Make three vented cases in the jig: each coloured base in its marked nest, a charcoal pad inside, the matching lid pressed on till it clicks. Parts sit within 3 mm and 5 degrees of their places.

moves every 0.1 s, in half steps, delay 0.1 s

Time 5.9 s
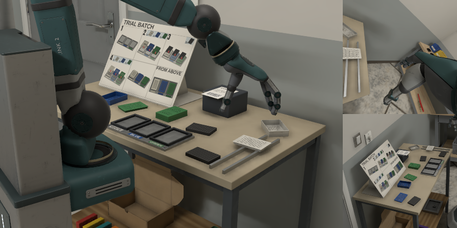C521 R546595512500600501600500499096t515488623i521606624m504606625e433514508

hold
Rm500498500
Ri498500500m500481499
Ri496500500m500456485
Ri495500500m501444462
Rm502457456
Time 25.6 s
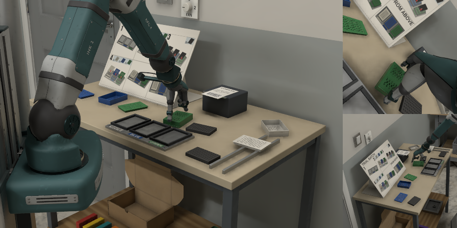C521 R506638617504600498549500587069t515489623i515603625m506544575e458525537

R500504500
hold
Rt500510502i500495501
hold
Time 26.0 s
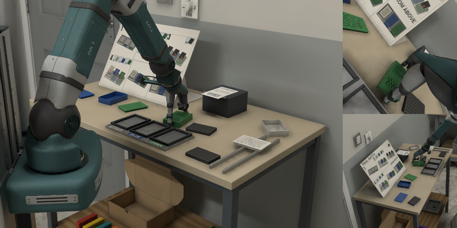C521 R506640617504600498550500587068t515490623i515602625m506544575e458526538

Rt500505501i500499500
Rt500507502i500497501m500500498
Rm500500497
Rm500500497
Rm500500497
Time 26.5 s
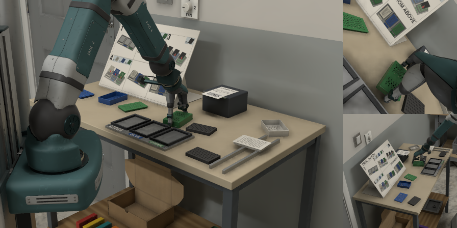C521 R506640617504600498550499587066t515491624i515601625m506544572e458526538

hold
Rt500506501m500500497
hold
R500498500
R500496500
hold
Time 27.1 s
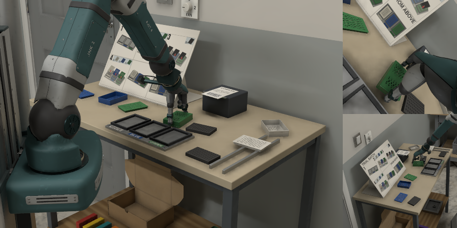C521 R506640617504600498550500587065t515492624i515601625m506544568e458526538

R500498500
R500498500
R500494500
R500480500
R499466504
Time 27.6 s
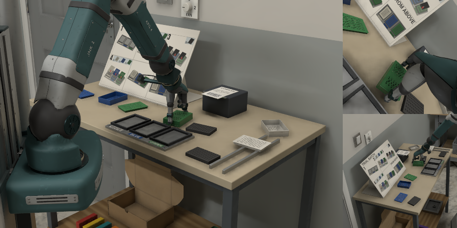C521 R506639617504600498549500587065t515492624i515601625m506544568e458526537

R495464526500496500500
R493476548500494500500
R494504543499494502500
R496528525
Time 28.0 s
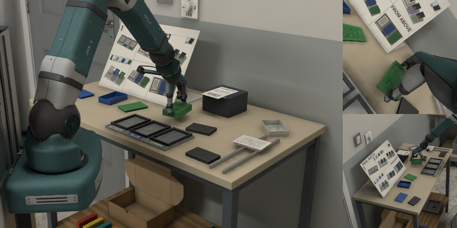C521 R505633622504600498547500588065t515492624i515601625m506544568e457525537

R497538510500498500500
R499532504
R500518500
R498506499
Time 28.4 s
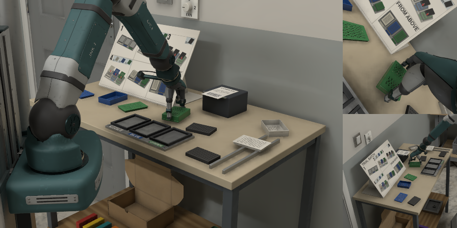C521 R505639626504600497546501589065t515492624i515601625m506544568e459529542

hold
hold
R500500500497492495500
R498500499496484489500
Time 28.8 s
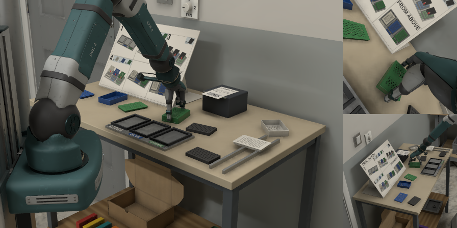C521 R504640626504600498546500589066t515492624i515602625m506544568e459529543

R497502500494478485500
R497502500494474482500
R497502500493472479500
R496500499493472479500
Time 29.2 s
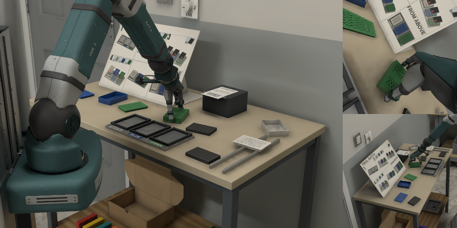C521 R505640626515599495531500595066t515492624i515602625m506544568e458529543

R496500499495474481500
R497502500496474479500
R496502499497474478500
R496502499499474476500
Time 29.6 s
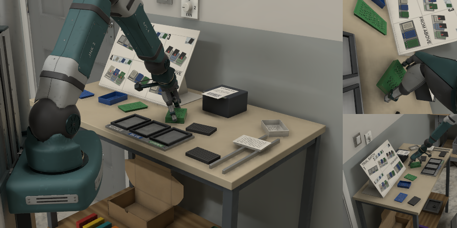C521 R505640626531595496511500599066t515492624i515602625m506544568e457528543

R497502498500476477500
R497502498500478477500
R497502498501478476500
R497504498503478474500
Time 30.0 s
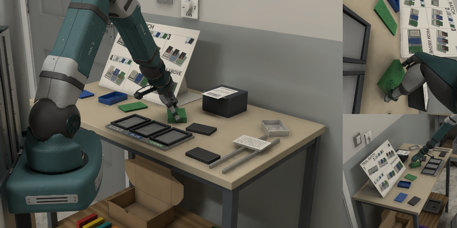C521 R504640626550587505491500600066t515492624i515602625m506544568e456528542

R497504498504480472500
R497504498505482474500
R498504499505486478500
R500504497504490482500
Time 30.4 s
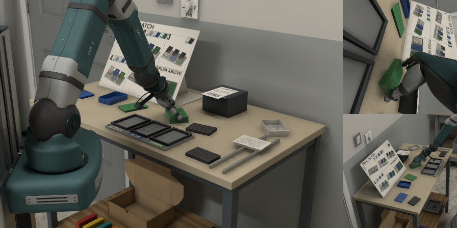C521 R504640626564575516476500597066t515492624i514602625m506544568e456528543

R500502497502494491500
R501502498500498497500
hold
hold
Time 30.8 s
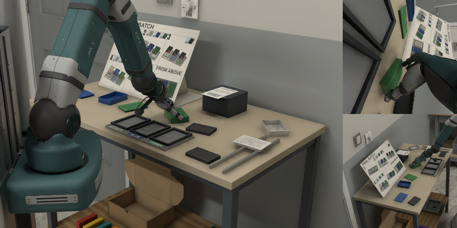C521 R504640626568571519473500596066t515492624i514602625m506544568e456528543

R500500500t499503501i501496501
R500498500t500501500i501499500
Rt500499500i500501500
R503498500t500498500i500504499
R503498500t500497499i500505498
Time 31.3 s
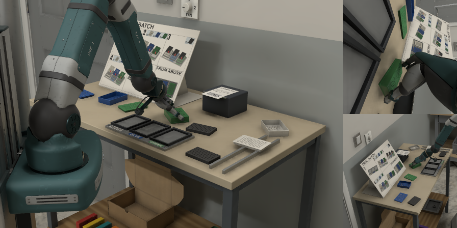C521 R504640626568571519473500596068t515490623i514601625m506544568e456528543

hold
Rm500500502
Ri501503499m500500504
hold
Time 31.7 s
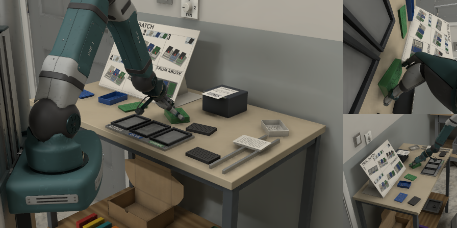C521 R504640626568571519473500596071t515487622i514601625m506543570e456528543

hold
R500496500m500500501
R500476500t501501501m500500501
R501458498500502503500t501502501i500503499m500500502
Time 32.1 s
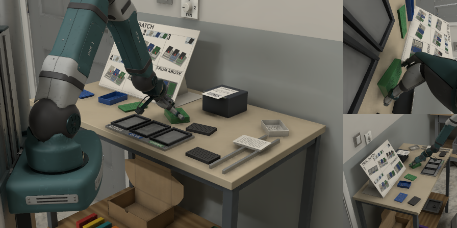C521 R504639626568571519473500596071t515487622i515602625m506544572e456528543

R501462496497508513500
R504476495494514521500i500502499
R505486497495518526500
R505490497496520528500t499502501i500501500
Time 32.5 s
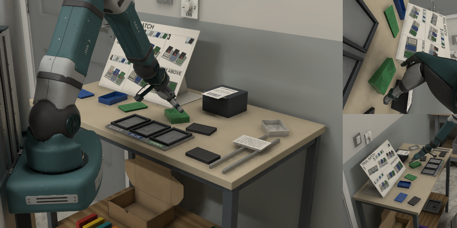C521 R505632625561578513480500598069t516489623i515602625m506544574e453524538

R505492497496522528500
R505494497497524526500i500502500
R505494497500524526500
R505496494500526526500t500501500i500498500
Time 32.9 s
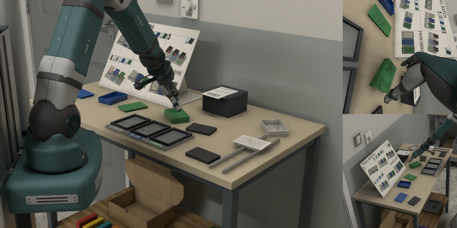C521 R505631624545589502497500600068t515491624i515603625m506544574e454524536

R507496495501526524500
R507498495503526522500t501503501
R507498495503528522500t501501500
R505498494504528521500t500502501i500504499
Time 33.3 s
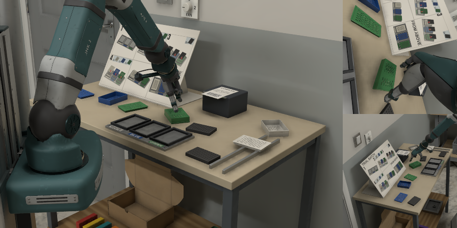C521 R506631622528596495517500599063t515492624i515597626m506544574e455524536

R505498494507528521500t500505501i500499500m500500499
R505498494507530521500t500501500i500503499m500500501
R505498494508528519500t500504501i500498501m500500499
R505498494508528519500t500498499i500502499m500500501
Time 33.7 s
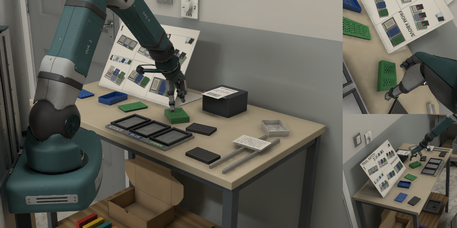C521 R506630621510599496541500591061t515496625i515599626m506544574e456524536

R503498492509530517500t500502501i500496501m500500499
R505498494510530516500t500499499i500500499m500500501
R505498494510528516500t500505501i500499500m500500499
R505498491512528517500t500500499i500504498m500500501
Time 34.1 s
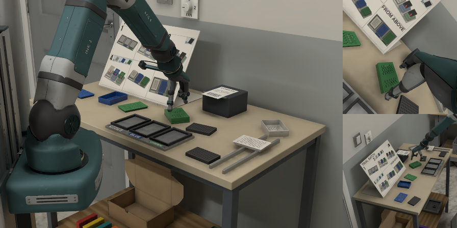C521 R506630620497600502558500582057t515496625i515594627m506544574e456524535

R505500491513530516500t500503501i500502500m500500499
R505500491514530514500t500510502i500494501m500500497
R503500492514528514500t500499499i500504498m500500501
R502500491517528514500t500498498m500500501
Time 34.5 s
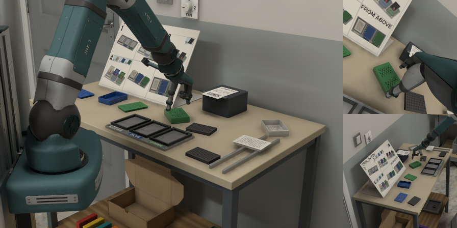C521 R507630619486598516576500565049t515503626i515590628m506544572e456523533

R503500490518528512500i500506498
R503498490518528512500t500503500i500498500m500500499
R503500490520526513500t500499500i500499500m500500501
R503502490521526512500t500501500i500501500m500500501
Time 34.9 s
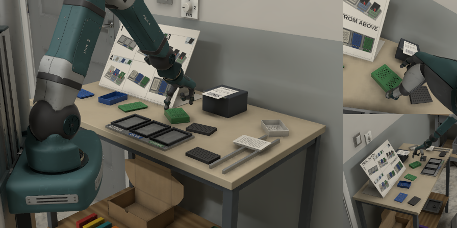C521 R507629618482594531587500550054t516500625i515594626m506544574e456522531

R503500490523524510500t500503500i500499500m500500499
R501500488524522509500t499500500i500499500m500500499
R501500488522520507500t500504500i500496500
R502500491519516508500t500498500i500500499m500500501
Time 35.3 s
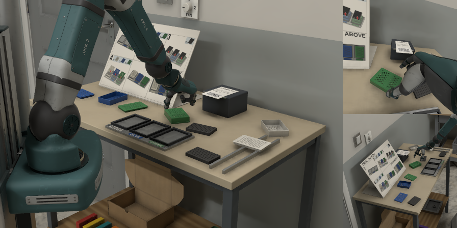C521 R507629616483584551595500532052t515501625i515593626m506543573e455521530

R501500496512510504500t500503500i500498500m500500501
Rt500498500i500502500
hold
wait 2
Rt500499500
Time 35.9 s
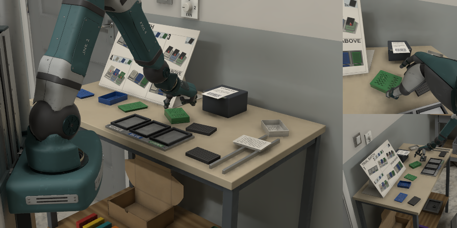C521 R507629616484581556596500527054t515500625i515594626m506543574e455521530

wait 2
R501520498
R502540497502502501500
R502546497
R501540496
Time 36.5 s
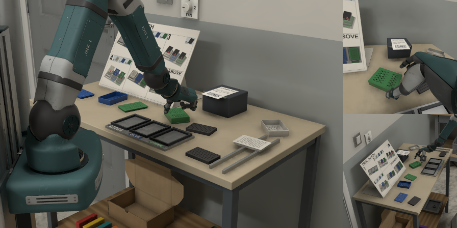C521 R508635615484581557596500527054t515500625i515594626m506543574e457523532

R500534497
R501528498
R500514500
R500504500
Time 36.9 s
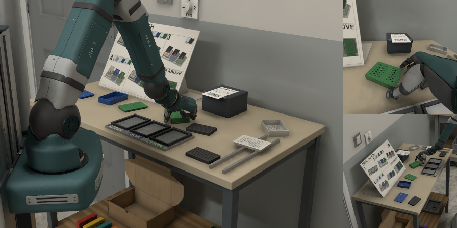C521 R508642615484581557596500526054t515500625i515594626m506543574e461526537

hold
Rt500504500i500497500
hold
Ri500497500
Rt500504500i500497500
Rt500504500i500497500
Ri500497500
Rt500504500i500497500
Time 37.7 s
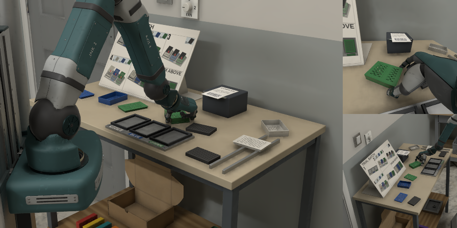C521 R508642615484581557596500526046t515505625i515589626m506543574e461527537

Ri500496500
Rt500503500
Rt500503500i500496500
Rt500502500i500498500m500500499
Rt500503500i500498500m500500497
Ri500497500
Rm500500497
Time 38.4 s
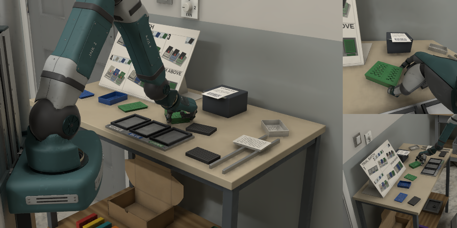C521 R508642615484581557596500526041t515509625i515586626m506544572e461527537

Rt500503500m500500497
Rm500500497
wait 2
R500498500
R500496500
R501496498
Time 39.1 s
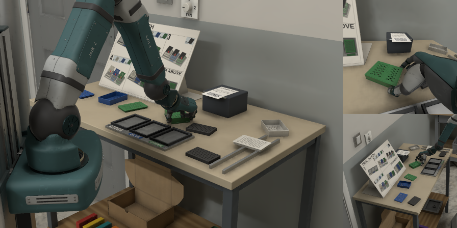C521 R508642615484581557596500526041t515509625i515586626m506544568e461526537

R501496498
hold
R500494500
R500480500
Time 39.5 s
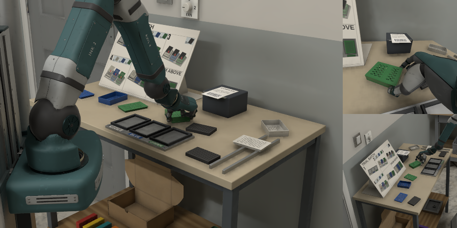C521 R508641615484581557596500526041t515509625i515586626m506544568e461526536

R500462500
R502442501498498499500
R502428504494494495500
R505436509486486492500
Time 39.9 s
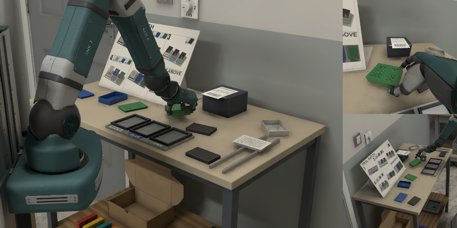C521 R508631615484582556596500528041t515509625i515586626m506544568e455521529

R508452512480480489500
R512468514477478487500
R509478515477476487500
R509486515478474485500
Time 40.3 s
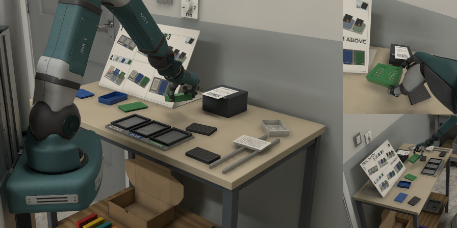C521 R510622617485589543592497539041t515509625i515586626m506544568e454520527

R509488515478474485500
R507490513480474487500
R507492513481474485500
R508494512482472484500
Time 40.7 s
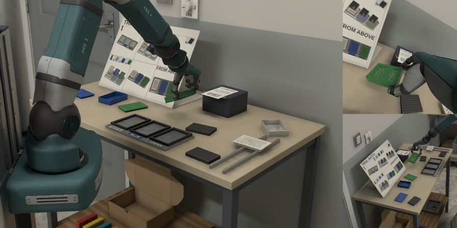C521 R512620619489597523580495559041t515509625i515586626m506544568e455521529

R508496512482472484500
R506496512484472485500
R506496512484472485500
R506498512485472483500
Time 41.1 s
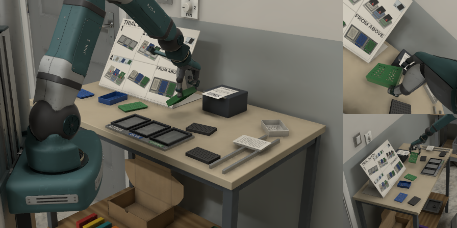C521 R514619621496599510567495574041t515509625i515586626m506544568e456522531

R506498512487472484500
R506498512488472483500
R505500509488472483500
R505500509489472481500
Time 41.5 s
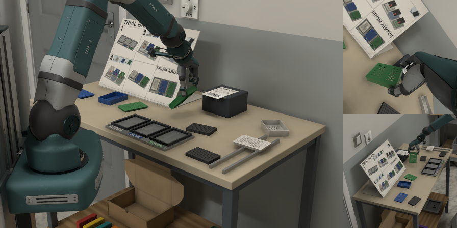C521 R516619624508600500549497587041t515509625i515586626m506544568e457523534

R505500509491472480500
R505500509491472480500
R505500509492472478500
R505502509493472477500
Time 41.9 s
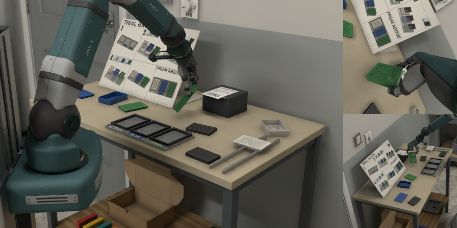C521 R518619625523597495529498596041t515509625i515586626m506544568e457524535

R504502508493472477500
R505502509496474476500
R505500509497476475500
R507500508498476473500
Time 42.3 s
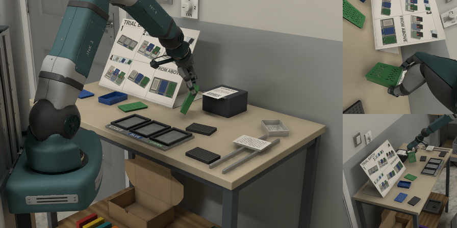C521 R520619628541591497508499600041t515509625i515586626m506544568e457525536

R507502508500476472500
R508502509502478471500
R508502509502480471500
R507508508503484474500
